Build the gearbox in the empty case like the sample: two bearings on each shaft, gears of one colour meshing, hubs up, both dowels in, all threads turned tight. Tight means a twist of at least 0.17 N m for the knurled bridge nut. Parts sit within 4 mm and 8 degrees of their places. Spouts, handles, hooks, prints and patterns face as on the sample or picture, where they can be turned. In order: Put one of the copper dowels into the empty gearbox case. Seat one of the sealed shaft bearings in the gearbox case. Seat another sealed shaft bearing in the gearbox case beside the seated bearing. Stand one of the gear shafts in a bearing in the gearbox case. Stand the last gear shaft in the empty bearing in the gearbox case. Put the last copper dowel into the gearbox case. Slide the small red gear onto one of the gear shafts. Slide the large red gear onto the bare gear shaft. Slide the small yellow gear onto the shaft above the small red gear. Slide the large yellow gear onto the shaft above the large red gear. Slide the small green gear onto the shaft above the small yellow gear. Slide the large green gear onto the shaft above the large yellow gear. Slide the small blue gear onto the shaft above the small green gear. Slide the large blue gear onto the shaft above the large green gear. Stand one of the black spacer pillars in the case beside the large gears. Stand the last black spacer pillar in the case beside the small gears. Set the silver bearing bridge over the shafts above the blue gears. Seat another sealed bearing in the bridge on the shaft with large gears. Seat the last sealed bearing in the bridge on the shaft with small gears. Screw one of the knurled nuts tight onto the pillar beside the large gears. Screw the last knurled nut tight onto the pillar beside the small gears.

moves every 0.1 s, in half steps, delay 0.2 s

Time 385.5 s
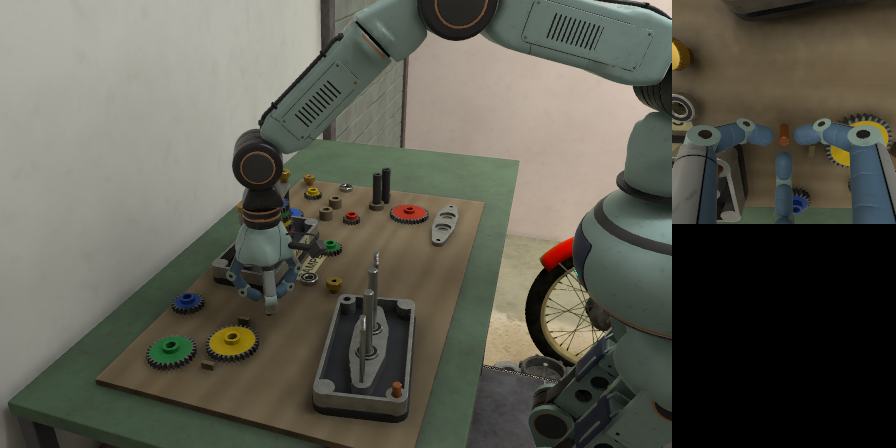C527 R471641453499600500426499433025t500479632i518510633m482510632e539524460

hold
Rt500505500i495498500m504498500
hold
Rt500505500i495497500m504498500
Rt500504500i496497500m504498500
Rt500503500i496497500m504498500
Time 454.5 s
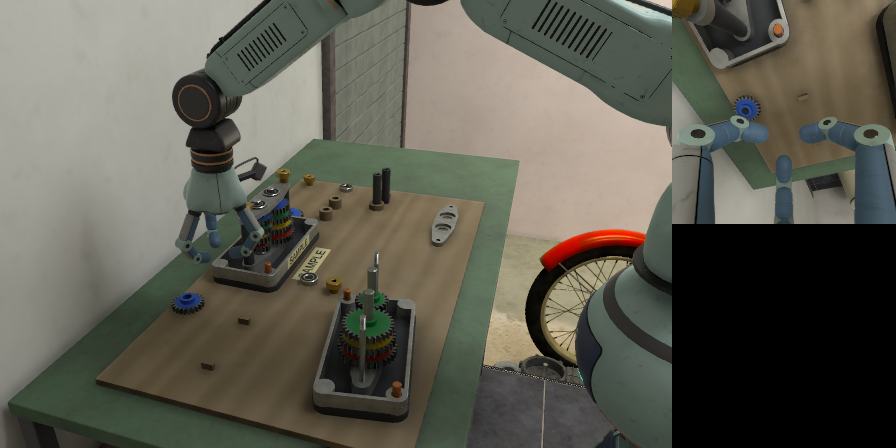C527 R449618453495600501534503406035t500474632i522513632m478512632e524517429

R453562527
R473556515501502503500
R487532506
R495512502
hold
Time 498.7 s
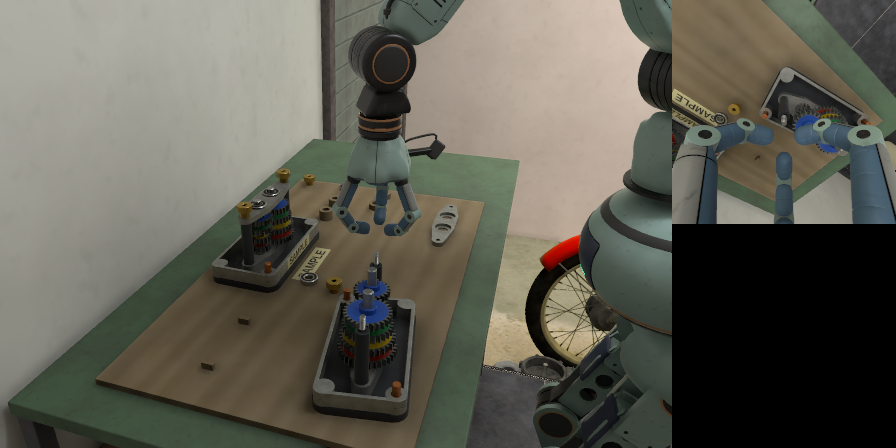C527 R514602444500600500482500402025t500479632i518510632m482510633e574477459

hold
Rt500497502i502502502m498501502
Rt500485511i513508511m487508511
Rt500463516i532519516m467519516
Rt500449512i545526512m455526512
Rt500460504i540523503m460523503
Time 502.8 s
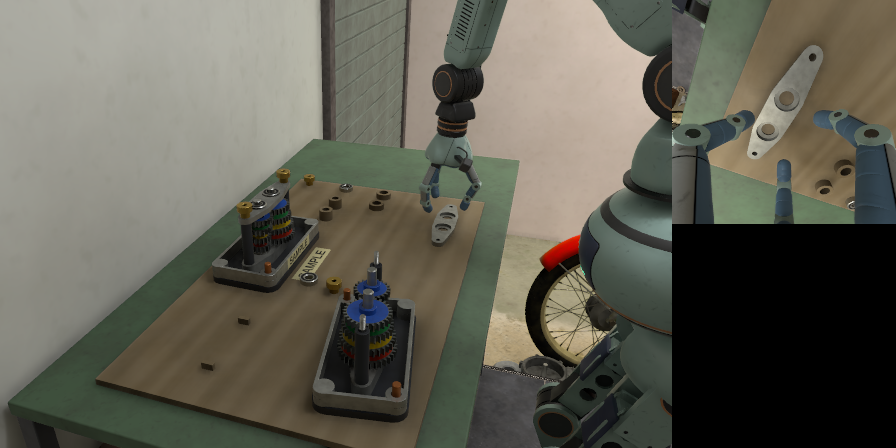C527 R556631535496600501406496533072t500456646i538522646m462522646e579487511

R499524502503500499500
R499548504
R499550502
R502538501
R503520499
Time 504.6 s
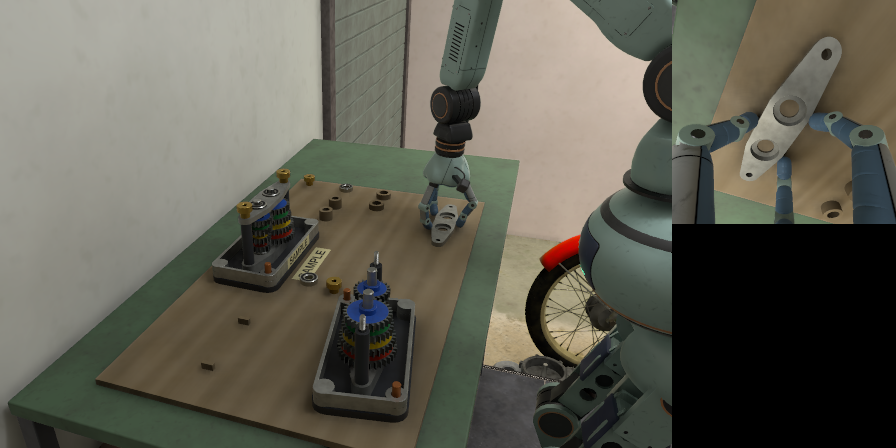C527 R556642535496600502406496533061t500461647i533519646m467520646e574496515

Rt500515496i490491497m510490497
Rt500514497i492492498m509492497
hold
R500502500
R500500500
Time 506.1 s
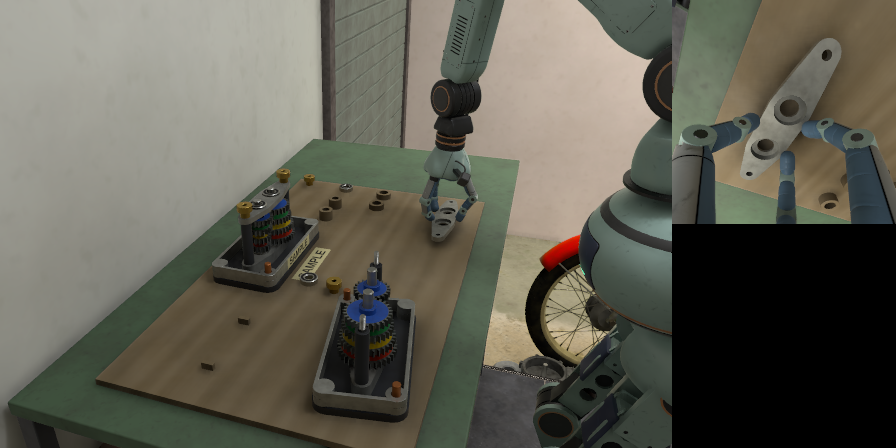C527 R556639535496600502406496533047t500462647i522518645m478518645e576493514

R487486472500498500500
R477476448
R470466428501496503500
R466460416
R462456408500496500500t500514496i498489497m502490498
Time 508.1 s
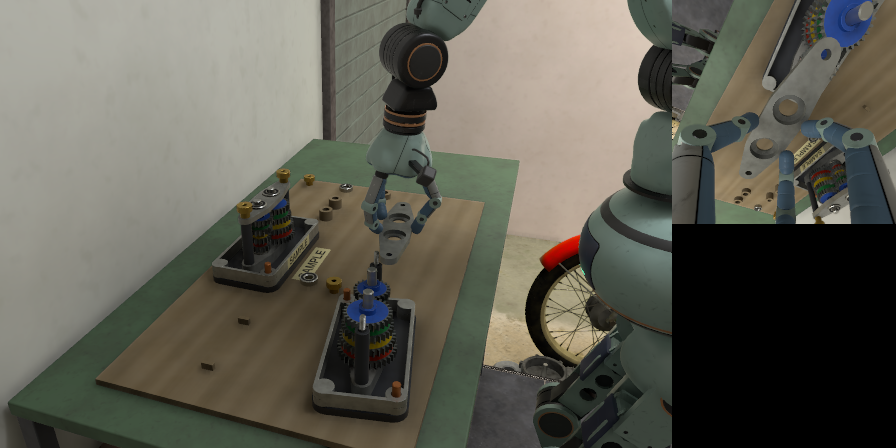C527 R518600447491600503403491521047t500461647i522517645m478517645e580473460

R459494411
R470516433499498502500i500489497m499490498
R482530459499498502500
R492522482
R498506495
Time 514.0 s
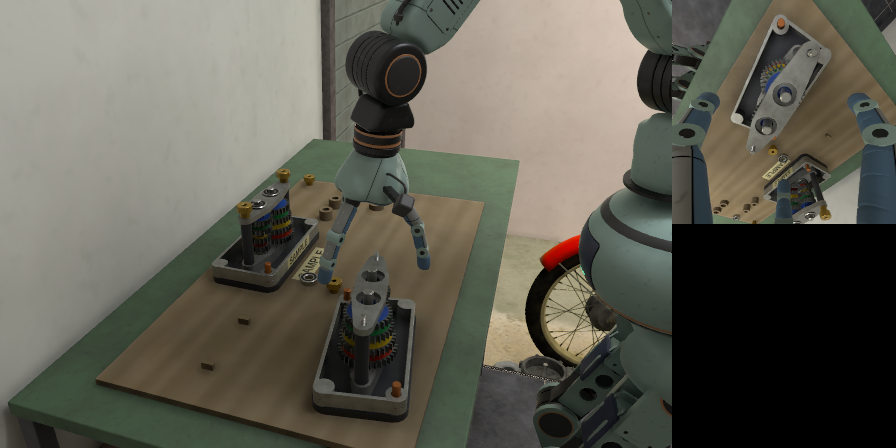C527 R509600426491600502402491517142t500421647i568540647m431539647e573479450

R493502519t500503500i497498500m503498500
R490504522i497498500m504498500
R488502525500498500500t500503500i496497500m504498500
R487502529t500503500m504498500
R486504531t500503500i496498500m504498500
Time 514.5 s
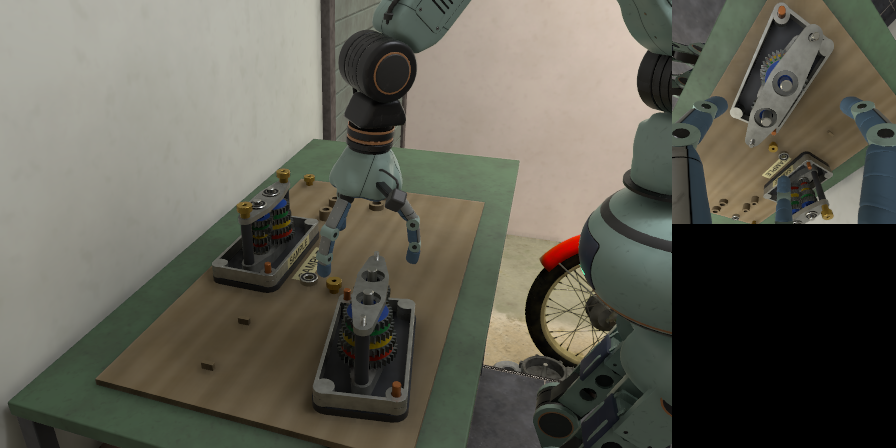C527 R507601431492600502402492517130t500427647i563537647m437536647e572480452

R488504532499500497500t500503500i496498500m504498500
R488504532499498497500t500503500i496498500m504498500
R486504531t500503500i496498500m504498500
R485504533t500503500i496498500m504498500
R485504533501498498500t500503500i496498500m504498500
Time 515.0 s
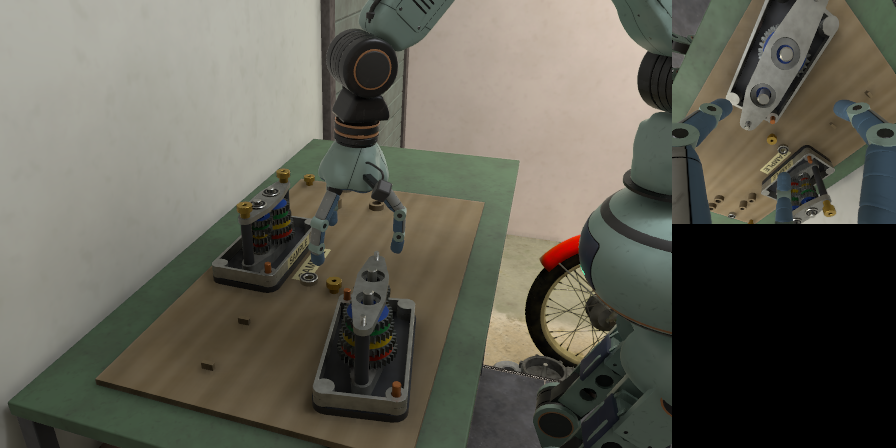C527 R503602440493600501401493515117t500432647i557533647m443533647e569481456

R488504532t500503500i496498500m504498500
R488504532t500504500i496498500m504497500
R485504533498500499500t500504500i496497500m504497500
R485504533499498497500t500504500i496497500m504497500
R487504534t500504500i496497500m504498500
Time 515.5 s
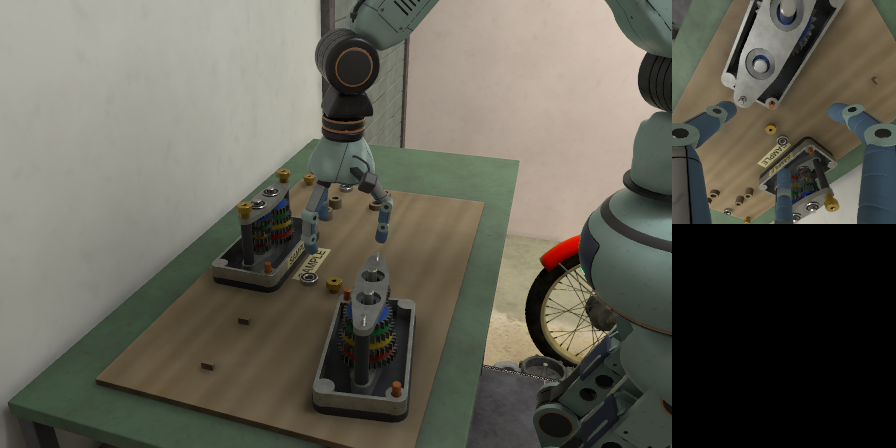C527 R499603449494600501401494514105t500437647i551530647m449530647e567483460

R486506531t500504500i496498500m504498500
R486506531t500504500i496498500m504498500
R488508532501498498500t500504500i496498500m504498500
R488508532499498497500t500504500i496498500m504498500
R487512529t500504500i496498500m504497500
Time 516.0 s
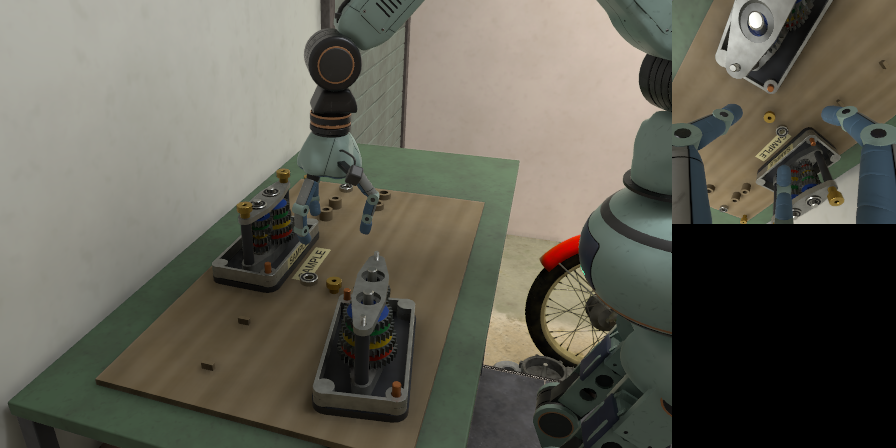C527 R495605458496600501401496513092t500443647i545526647m454526647e564486464

R486512531t500503500i496497500m504497500
R487514529500498500500t500504500i496497500m504497500
R489518528t500505500i496497499m504498499
R489520528501498498500i496498497m505498497
R490522526t500505500i496498496m504498496
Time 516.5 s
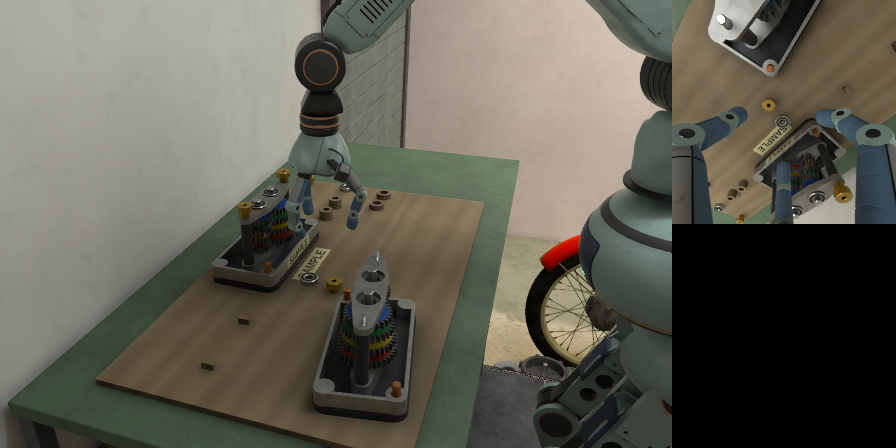C527 R492608466497600500401497512079t500449647i540523647m460523647e560490468

R489524524t500505499i495498494m505497494
R490526522500500500500t500505498i496498494m504497494
R492528521t500505496i496498494m504498494
R493528519t500505494i496498494m504498494
R494530517498498499500t500505494i496498494m504498494
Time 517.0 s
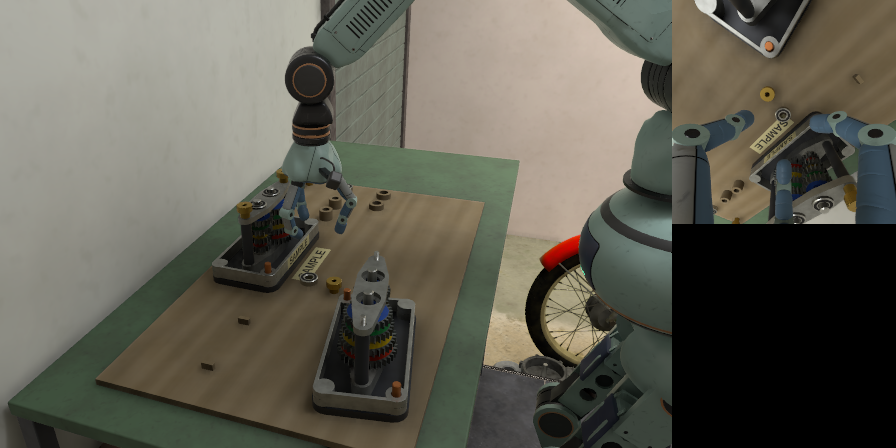C527 R489615473498600500401498511062t500457645i532519639m468518639e556496472

R493530512t500505494i496497496m504498496
R494534510500500500500t500504495i496497498m504498498
R496534511t500504496i496497500m504498500
R496534509t500503496i495498500m504497500
R498532506t500504497i495498500m504497500
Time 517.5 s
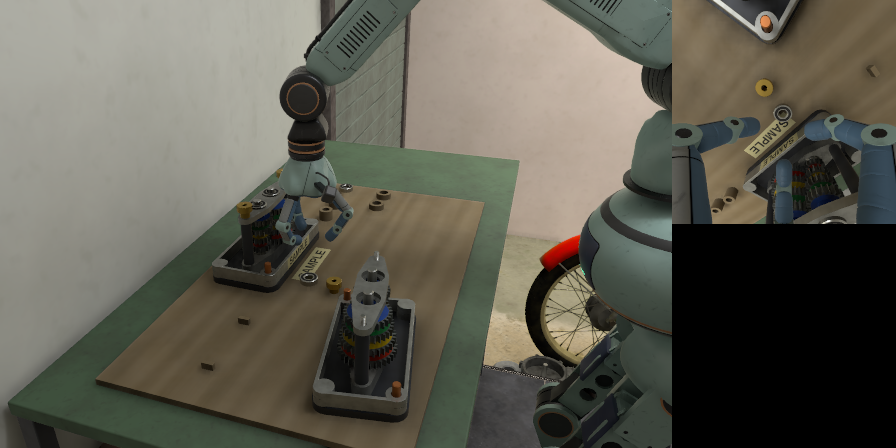C527 R487624477499600499401499510047t500465636i526515633m474515633e552503474

R499532504t500504498i495497500m505497500
R499528502t500504499i496497500m505498500
R499524502t500503500i496497500m505498500
R499520502t500504500i495497500m505497500
R500518500t500506500i495497500m504497500
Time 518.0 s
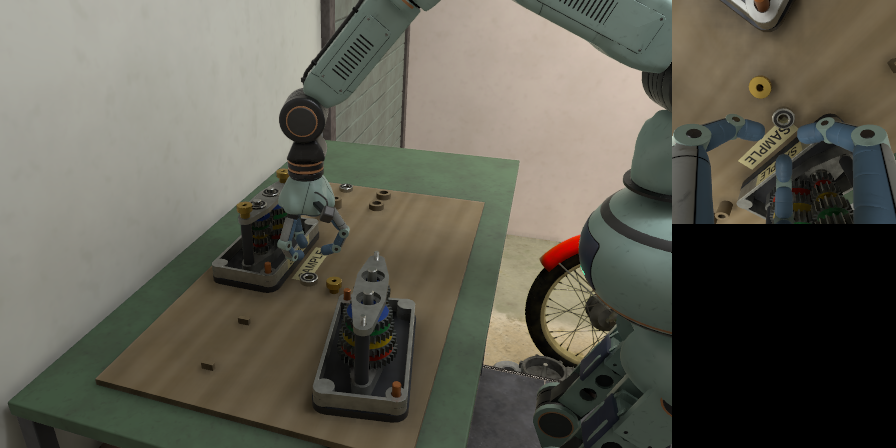C527 R487632478499600499401499510032t500471632i519511633m481511633e549508475

R500514500i495497500m504497500
R500508500t500505500i495497500m505497500
Rt500505500i495497500m505497500
Rt500505500i495497500m505497500
Rt500505500i495497500m505497500
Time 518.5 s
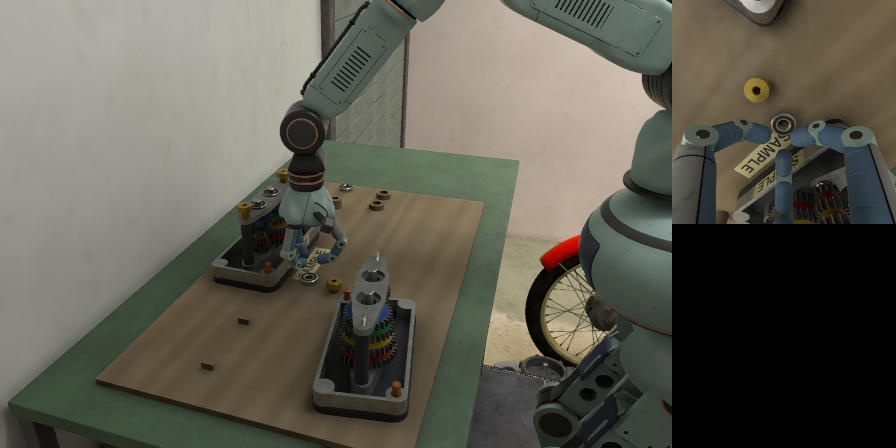C527 R487636478499600499401499510018t500478633i512507633m487508633e548510475

Rt500505500i495497500m505497500
Rt500505500i495497500m505497500
Rt500505500i496498499m505497499
Rt500505500m504498499
R500506500501500498500t500505500
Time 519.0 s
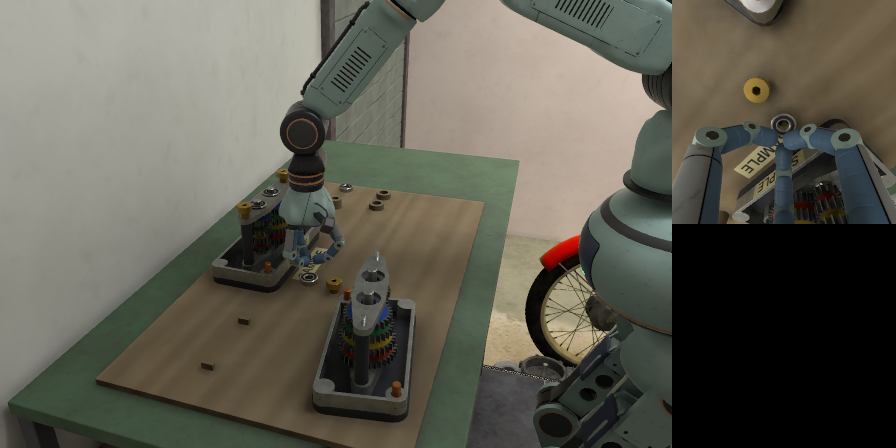C527 R487636478499600499401499510003t500486633i506503634m493503634e548510475

R500526500t500505500
R500544500503500499500t500505500
R500540500t500501499m503499498
R502528501t500503498i494497496m506497496
R509512499
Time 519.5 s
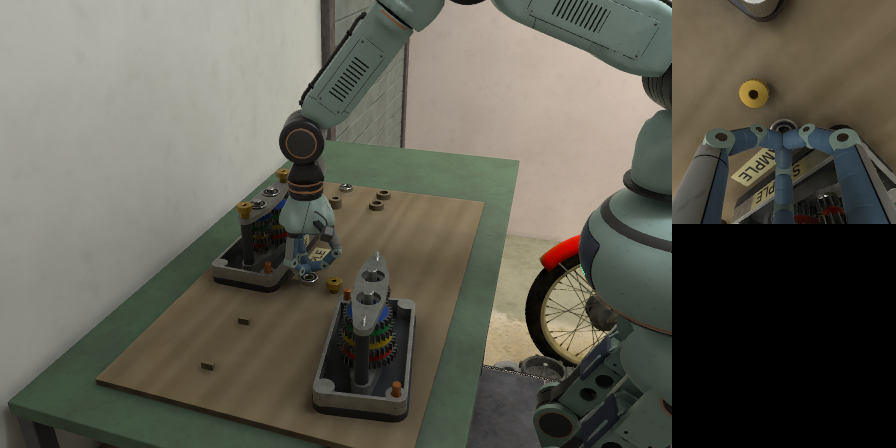C527 R487642478500600500401500510000t500492634i507503634m494504635e545516474

R520510499t500503498
R522510498t500507495i489495492m511494492
R522510498t500514489i480490482m520489482
R515506499t500520482i473486470m527485470
R506500500t500519483
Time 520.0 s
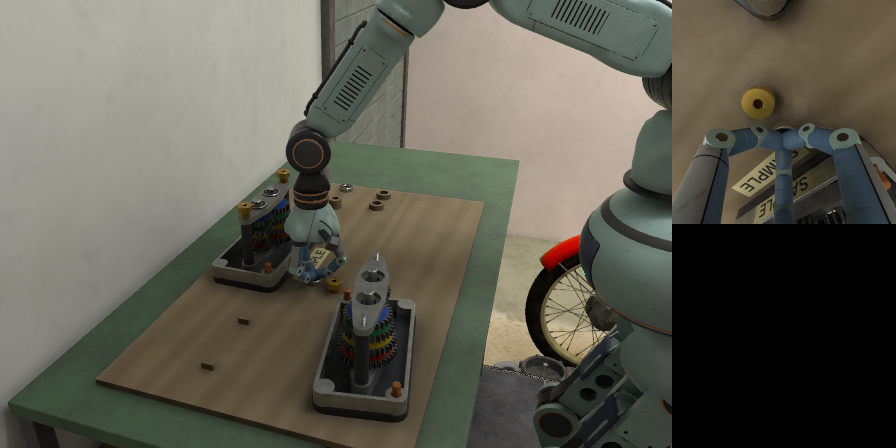C527 R490643478499600501401499510000t500492632i506502633m494503633e546514474

R502492501t500519484i474486472m525486472
R500486500
hold
hold
hold
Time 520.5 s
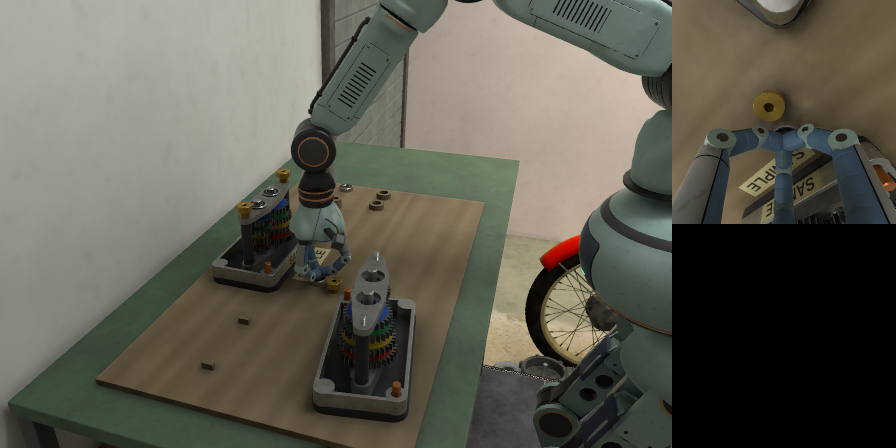C527 R491642478500600501401500510000t500493632i506502632m495502632e547512474

R500496500500498500500t500518484i475487473m525486473
R500492500t500508491i485493484m514492484
R500490500500496500500t500490499i506505497m493504497
R498490499t500478501i521513500m479512500
R498488499500496500500t500477503i522513502m478513502
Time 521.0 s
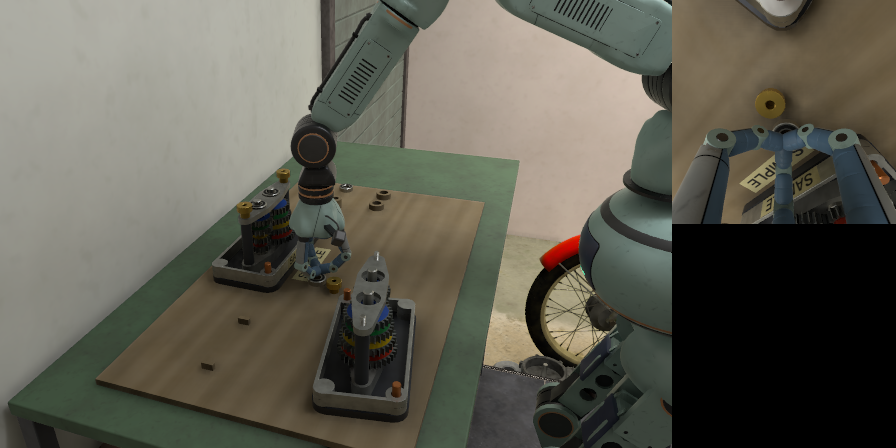C527 R491640478500600501400500508002t500489630i507503630m493503630e547511474

R498488499500494500500i517510503
R500488500500494500500t500494500i507504501
R499486502500494500500m498502500
R497486501500494500500
R498488499500494500500t500501500i499500500
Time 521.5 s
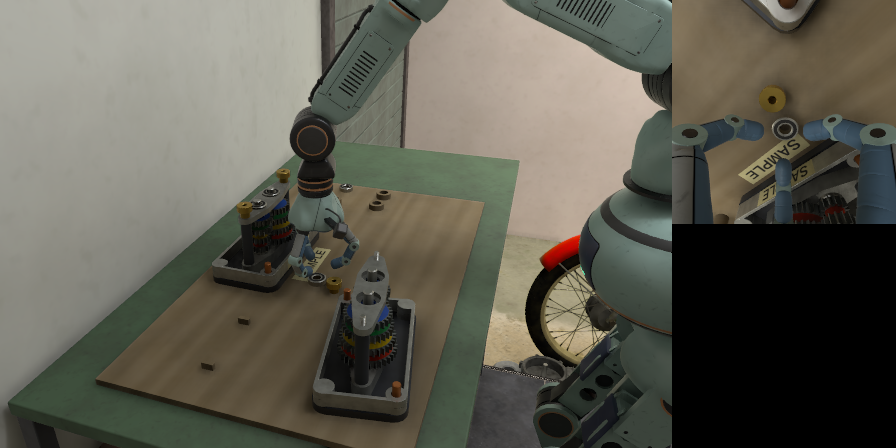C527 R491637478500600501400499503046t500469633i527515633m473515633e548509474

R498492499
R500494500498498499500
R500496500
R500498500500498500500
hold
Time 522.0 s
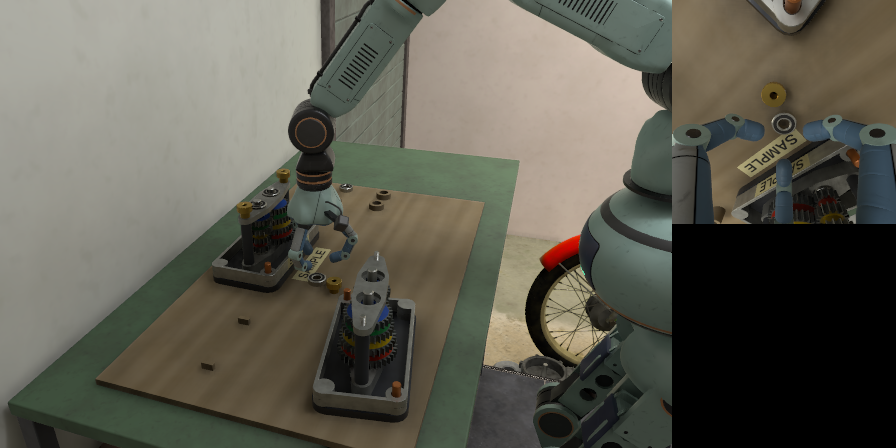C527 R490635478500600500400500500045t500469632i526515632m473515633e549507475

R500500500
R500504500
R499524502
R499544502
R500548500
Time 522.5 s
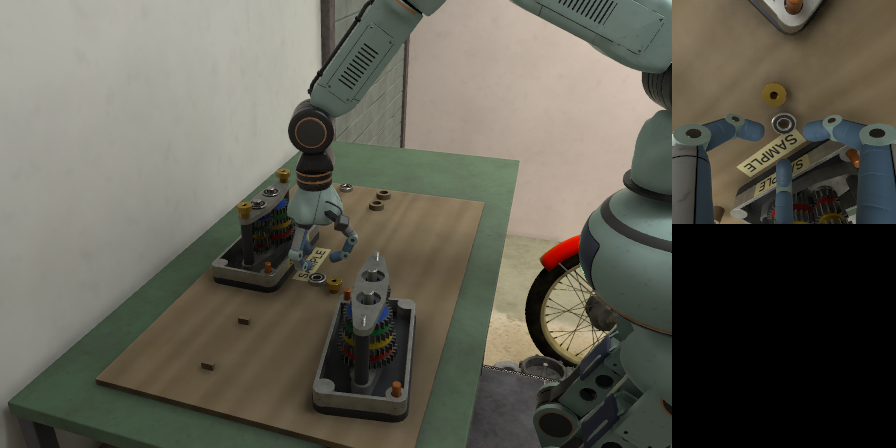C527 R490637478500600500400500499045t500469632i526515632m473515633e548509475

R500538500
R500520500
R500508500
hold
hold
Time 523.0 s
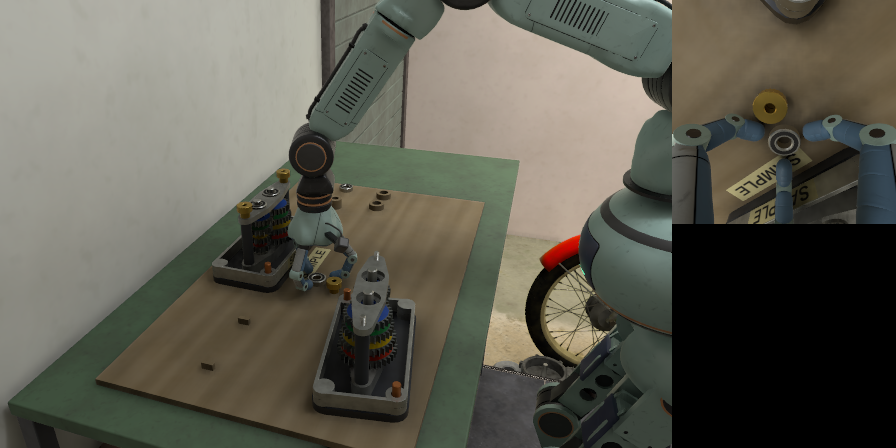C527 R490645478500600500400500500045t500469632i526515632m473515633e546515475

Rt500503500i496498500m504497500
hold
Rt500505500i496498500m504497500
Rt500505500i496498500m505498500
Ri496498500m505498500
Rt500503500i496498500m505498500
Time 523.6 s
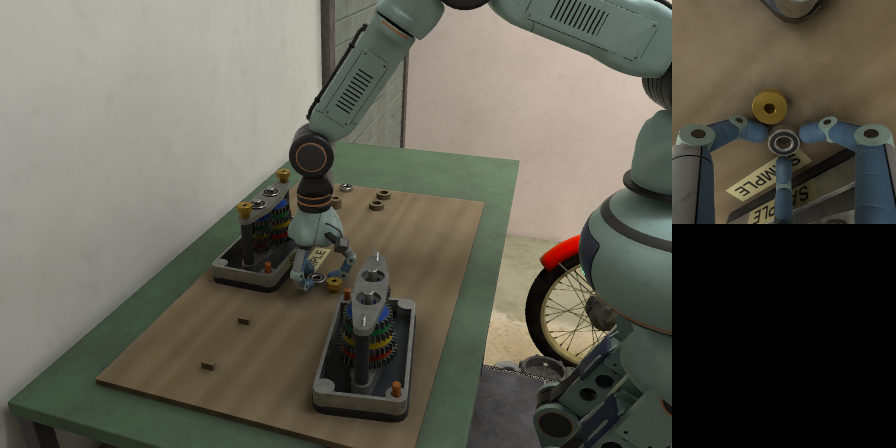C527 R490645478500600500400500499034t500475632i522512632m478512633e546515475

Rt500503500i498499500m504497500
Rt500502498i495497497m505497497
Rt500510494i484491489m515491489
Rt500516489i477487481m522487481
R500498500t500513492i482489486m518490486
R501490498i481489486
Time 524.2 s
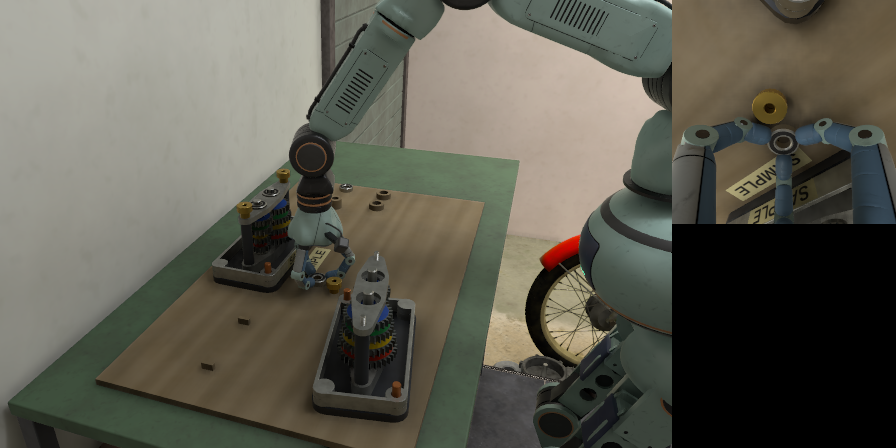C527 R490645478500600500400500499027t500477632i519511632m482510632e546515475

R501476496t500514491m519490485
R502456488500502500500i480488485m519489485
R508438479i480488484m520489484
R515426461t500515490
R517422444500502500500i479487483m521489483
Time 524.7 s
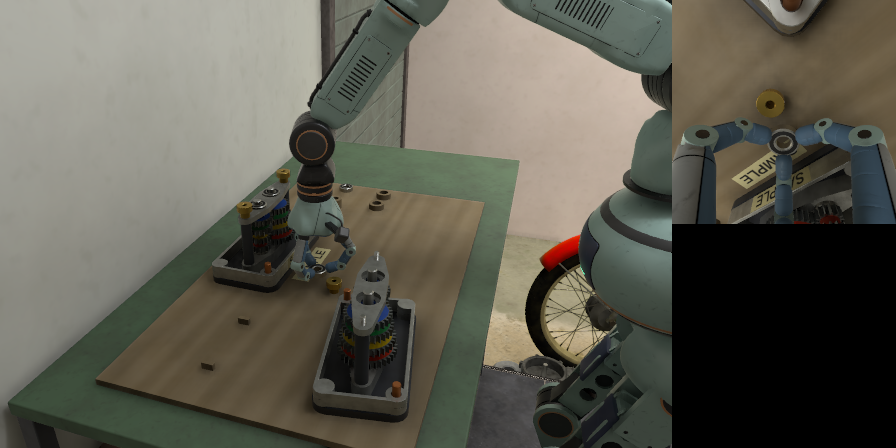C527 R491634475499600500400499500027t500477632i519511632m482510632e549507473

R522424431t500516489i478486482m522488482
R525432424501504498500t500518487i476485479m524487479
R524438419i475485478
R528442416500504500500m524486479
R528446415498504499500
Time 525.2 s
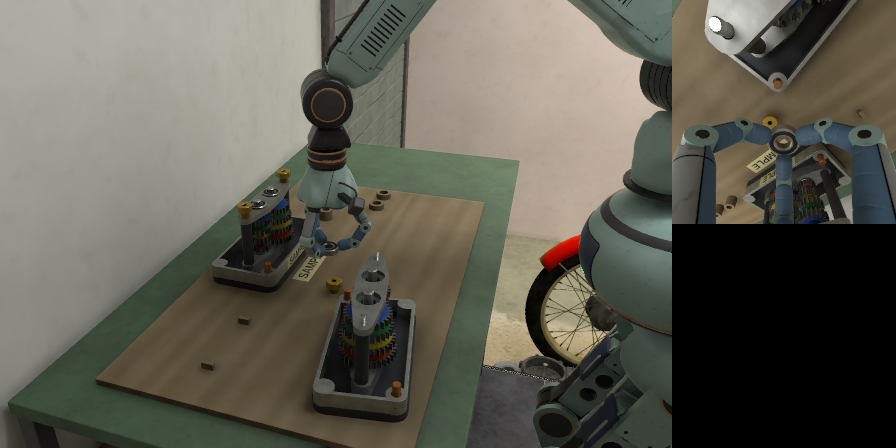C527 R497616457499600501400499503027t500477632i519511632m482510632e559492463

R529450413
R529454408501504498500
R529462408
R528478410498504499500
R526496420
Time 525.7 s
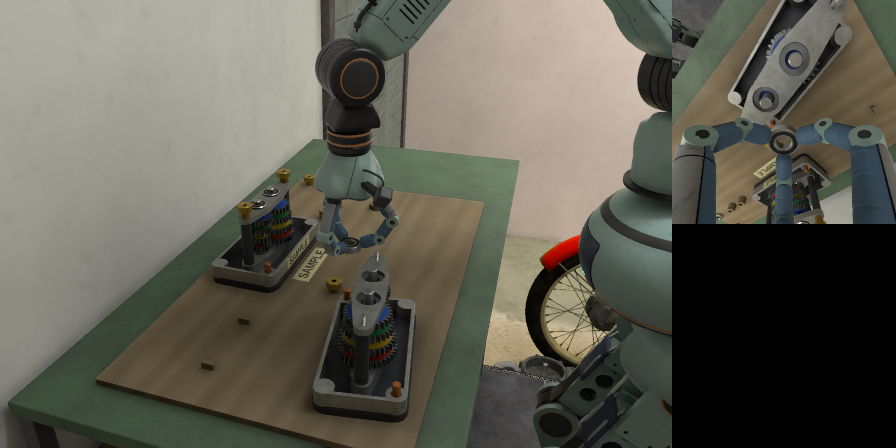C527 R505603432499600501400499506027t500477632i519511632m482510632e568483452

R519518445
R510536468
R505528487500502500500
R500510496
R500500500
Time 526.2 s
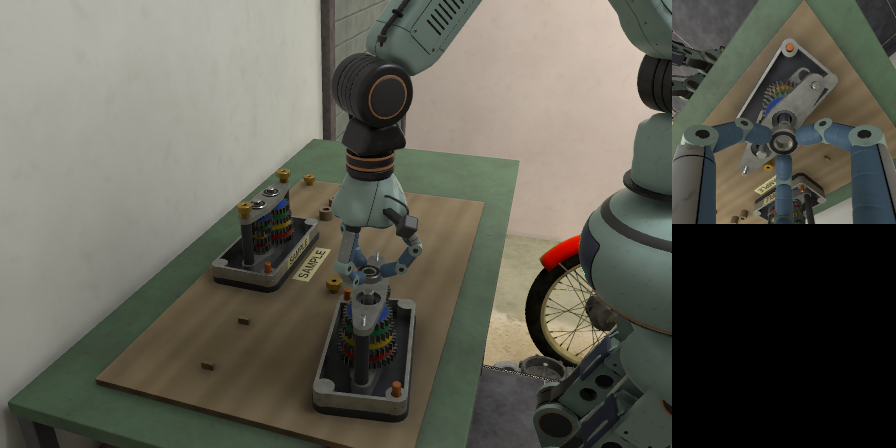C527 R510607418500600501400500508027t500477632i519511632m482510632e568485445

hold
R500502500498498499500
R500512500497498497500
R499522502497498497500
R499524502
R500520500498500499500
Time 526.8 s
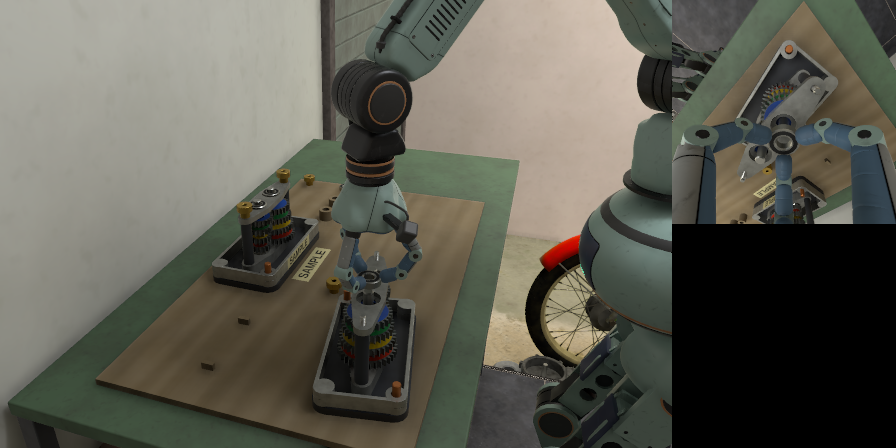C527 R510609418501600499400501507027t500477632i519511632m482510632e566487445

R500512500
hold
hold
R500500500t500514491i481487485m520489486
Rt500505497i493495496m508496496
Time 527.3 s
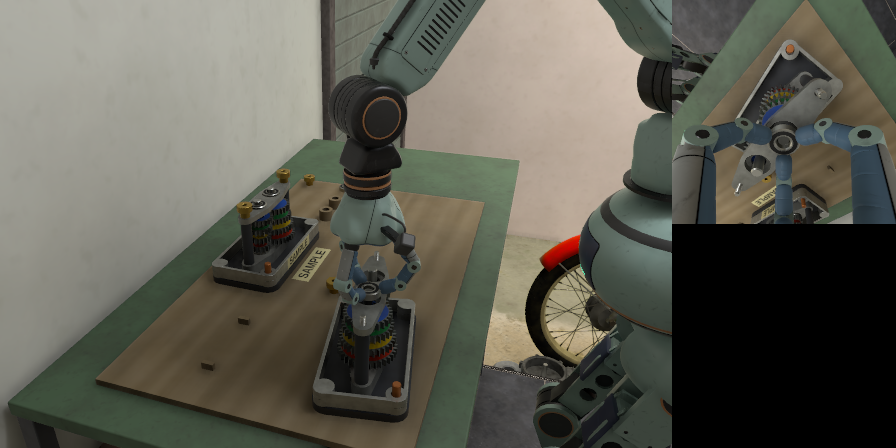C527 R510612418501600498400502507027t500478632i519511632m482510632e565488445

R500498500t500499500i501500500m499500500
R500496500t500497500i502502500m497502500
R500488500t500495500i504503500m496502500
R500480500502500501500t500496500
R500486500t500498500m497502500
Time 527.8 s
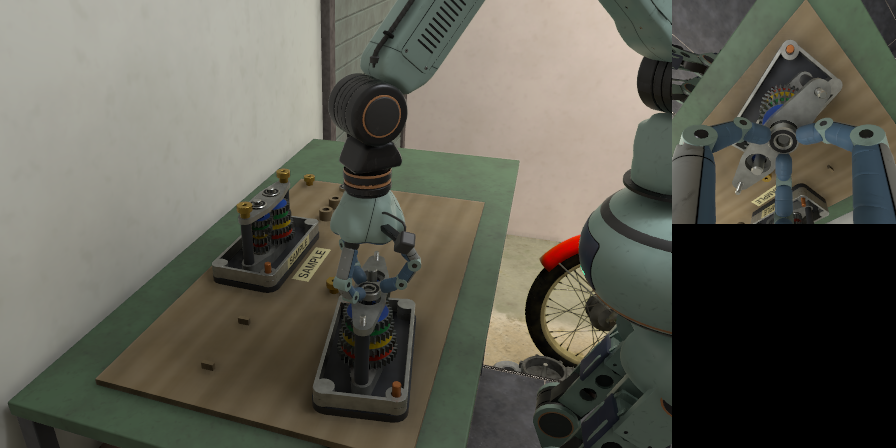C527 R510611418501600498400502507032t500475632i521512632m480511632e566487445

hold
R500500500
hold
Rt500507500i495497500m505497500
R500502500499500502500i491495500m508495500
R501504498i496497500m504498500
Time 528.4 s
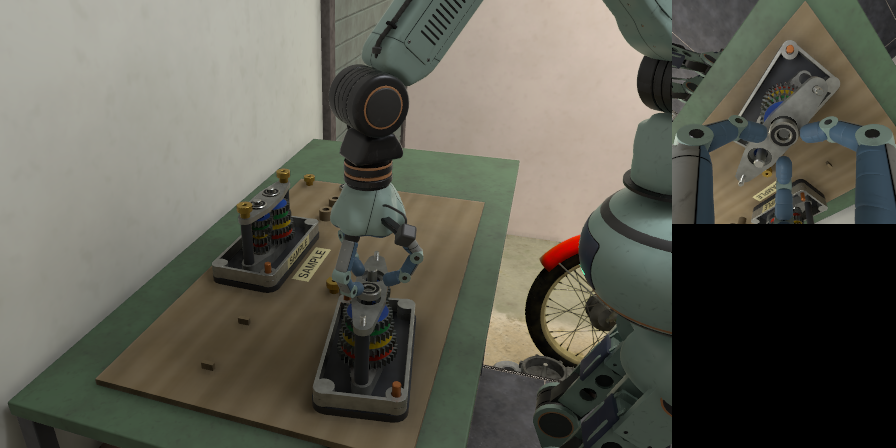C527 R510609418501600499400501507036t500474632i522513632m478513632e567486445

R501504498501500503500t500503500i496497500m504498500
Rt500502500i497498500m503498500
R501502498t500503500
R500504500t500499500i499500500m501500500
R500506500t500503498i495497497m505497497
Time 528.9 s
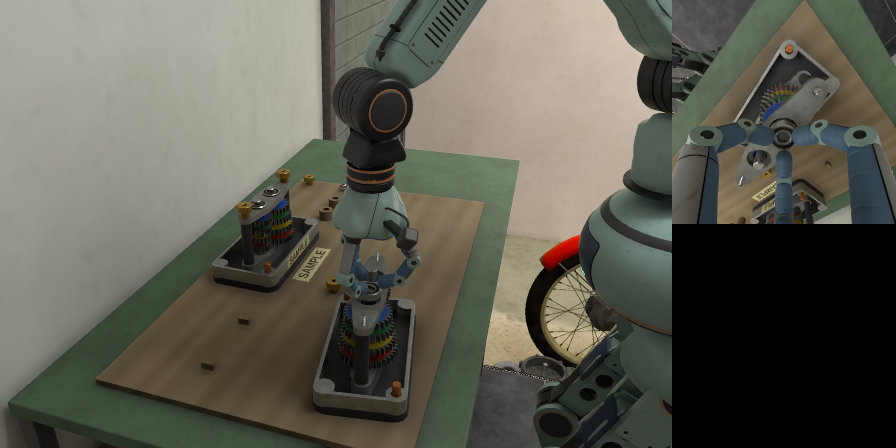C527 R510610418499600499400500507020t500481632i515508633m485509632e567486445

R500506500t500502500i499500500m501500500
R500506500t500503499i496498498m503498498
R500508500t500499501i502501501m498501501
R502514501t500500501
R502520501i504502502m497502502
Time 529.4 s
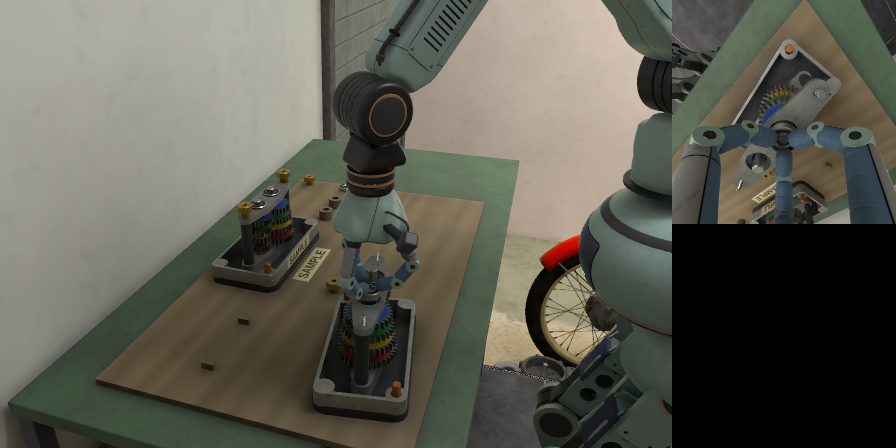C527 R510611418499600499400499507014t500483631i512507631m488507631e566487445

R500522500t500500502m497501503
R499520502i503502503m497501503
R499520502
R502526501i503502503m497501503
R502530501
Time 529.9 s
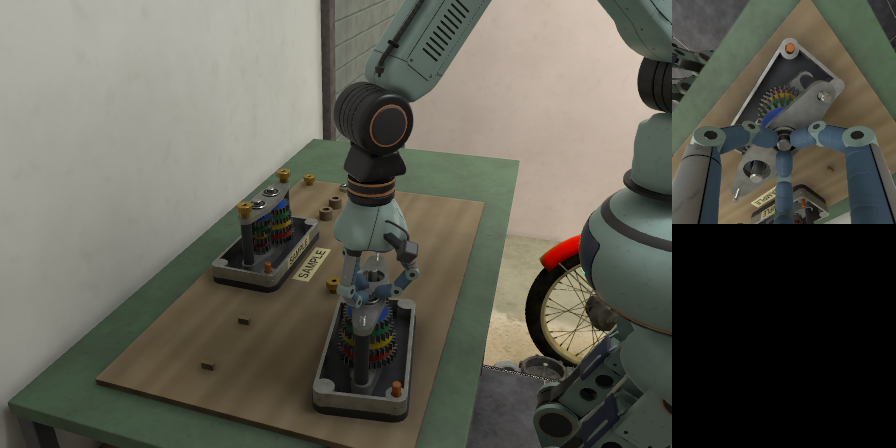C527 R510614418499600499400499507015t500484631i514508631m487508631e565489444

R501534503t500498503
R499536502t500499501i500500501m500500501
Rt500502500i497498499m503498499
Rt500505499i493495497m507496497
Rt500508498i490493495m510493495
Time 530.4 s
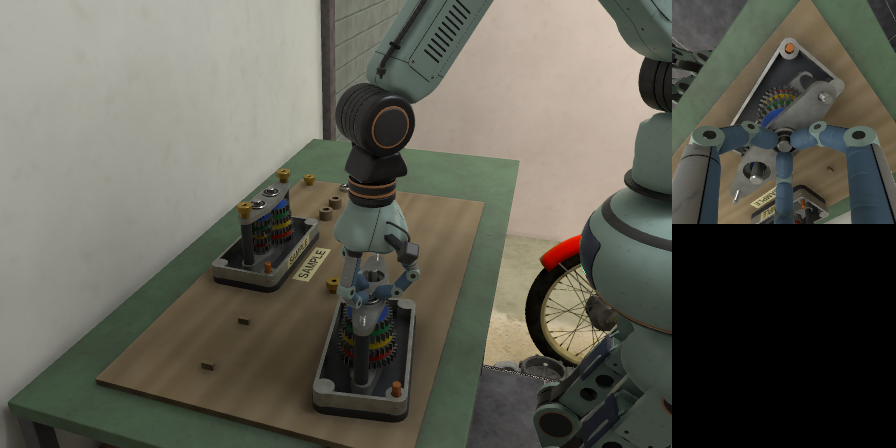C527 R510615418499600499400499507014t500484629i513508629m488508629e564489444

R502528501t500507498i488493494m511493494
R502526501t500505500i492496497m508496497
R502514501t500502500i497498499m503498499
R502502501t500499500i501500500m499500500
R502498501t500496500i503501500m497501500
R501494503t500494500i505503500m495503500
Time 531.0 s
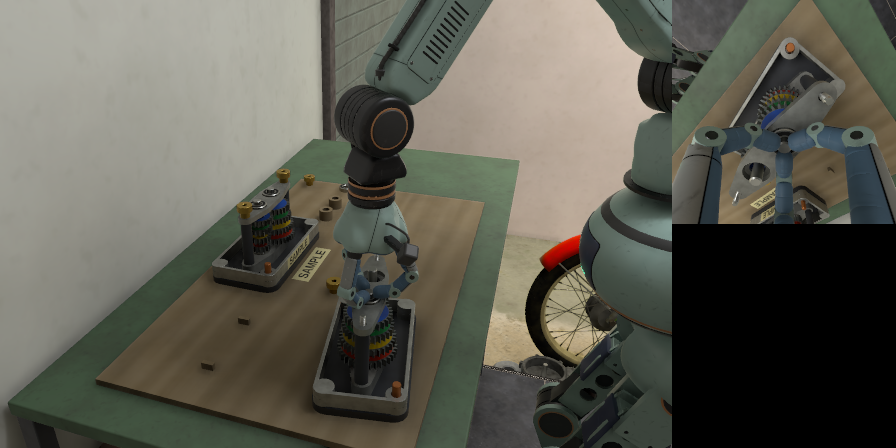C527 R510615418499600499400499507011t500487628i512507628m488507628e565489444

R500472511t500486503i512507503m487507503
R499450525t500488504i511507504m489507504
R497448557500502500500t500491503m491505503
R499458585t500496502i504503502m496503502
R497474602501502498500t500498501i502501501
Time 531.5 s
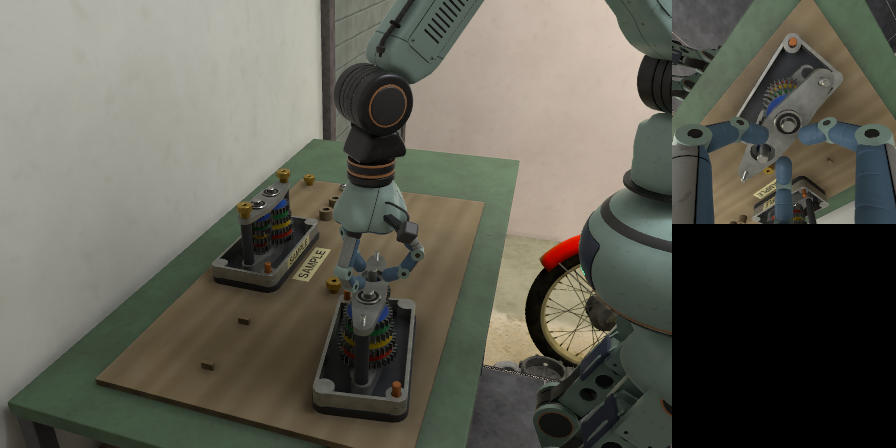C527 R510606425499600499400499508039t500472631i524514631m476514631e569483449

R497490608501502498500m499501501
R497502608500502500500t500499500
R498508611502504501500
R499514609
R497518608501502498500
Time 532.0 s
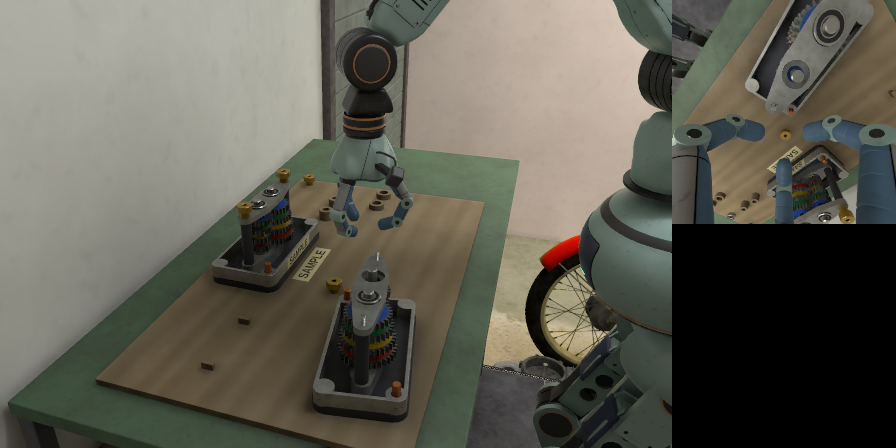C527 R509603455499600499401500510044t500470632i526515632m474515632e571479463

R497520608500502500500
R497522608502502501500
R497524608502504501500
R496524606
R497526608
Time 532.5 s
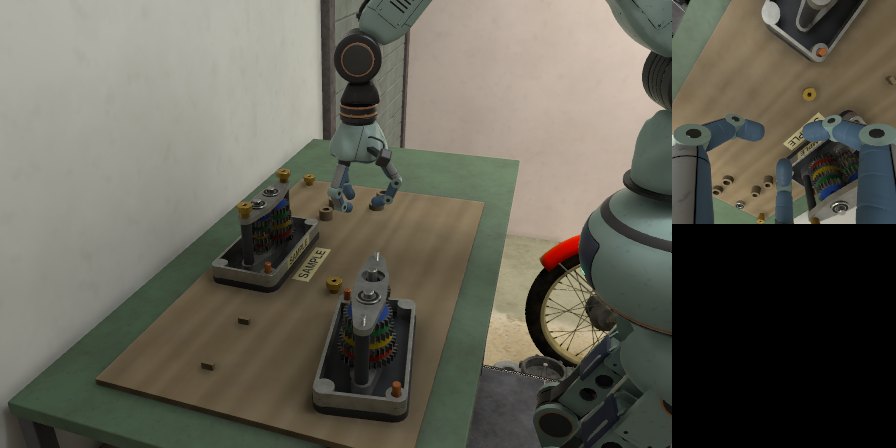C527 R508609484500600499401500512044t500470632i526515632m474515632e568483477

R498528606502502501500
R498528606502504501500
R498528606
R498528606500502500500
R498528606500504500500
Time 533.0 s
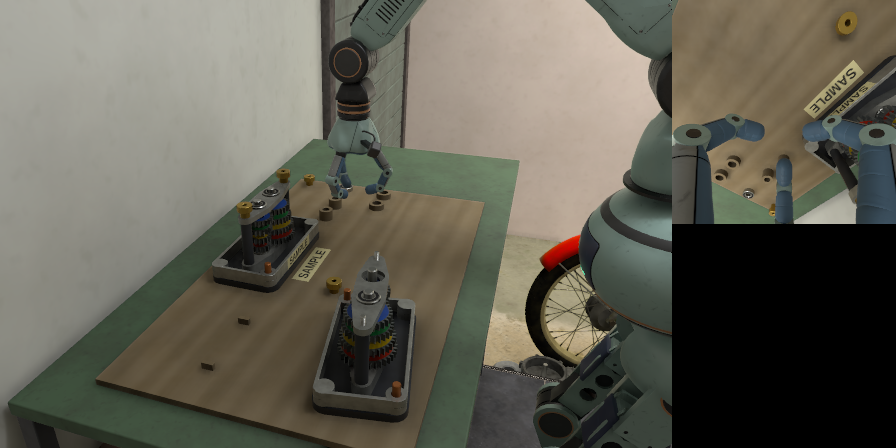C527 R507617514499600499401500515044t500470632i526515632m474515632e564491493

R496528606
R496528606502502501500
R499528604502502501500
R498528606502502501500
R497528608502504501500
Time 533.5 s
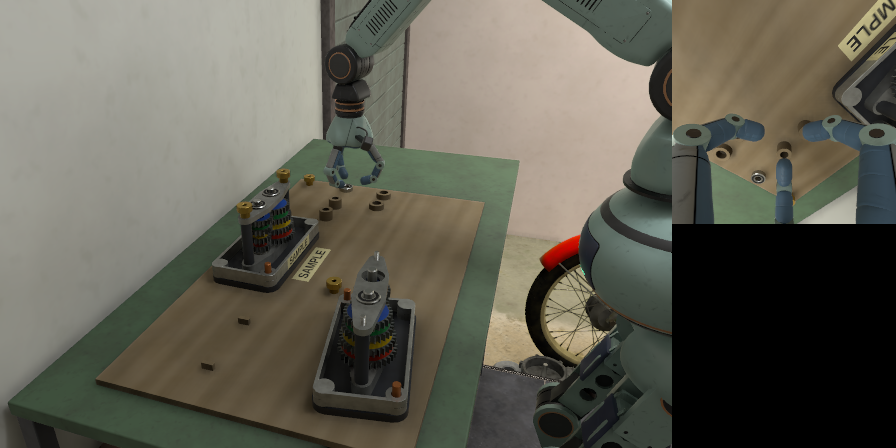C527 R506624544500600499401500517044t500470632i526515632m474515632e562505509

R497530608
R498530606502502501500
R497528602502502501500
R497522587502502501500
R498518568
